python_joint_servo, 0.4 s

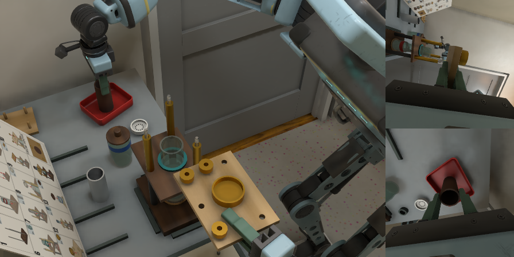R joints 138 56 -114 72 102 -81 13, 588 -472 97, 0 0 -100, 1 -100 0, 41. L joints 89 58 -45 107 144 -41 30, 545 161 308, 24 -97 0, 0 0 100, 10. Torso joints 312. Camera 793 544 1066, -28 -59 -75, -90 43 -1
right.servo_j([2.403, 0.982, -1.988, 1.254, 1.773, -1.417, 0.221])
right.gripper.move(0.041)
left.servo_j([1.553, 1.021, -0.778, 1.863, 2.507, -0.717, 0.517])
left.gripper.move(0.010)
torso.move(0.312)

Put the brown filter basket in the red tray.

right.servo_j([2.404, 0.982, -1.989, 1.256, 1.772, -1.416, 0.222])
right.gripper.move(0.054)
left.servo_j([1.548, 1.019, -0.773, 1.864, 2.513, -0.714, 0.513])
left.gripper.move(0.000)
